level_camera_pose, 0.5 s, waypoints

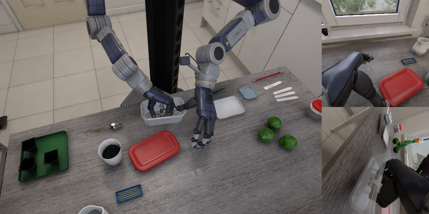R 5 636 426, 6 86 -50, 99 0 13, 6, tips 17 32 107, 19 60 108, 6 45 65, -10 42 58, -22 41 53. L 71 541 326, -53 80 -29, -39 8 92, 96, tips 15 20 118, 21 -113 121, 4 -115 121, -12 -115 117, -28 -111 98. Camera 649, -1 80 60, 100 1 0
R501659357506586450599500513006t500500500i500500500m500500500r500500500l500500500 L518635332447580471461508592096t500500500i500500500m500500500r500500500l500500500

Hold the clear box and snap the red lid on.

R501655357506586450599500513007t500499500i500502500m500499508r500498507l500499504 Li500497497m500501500l500499499
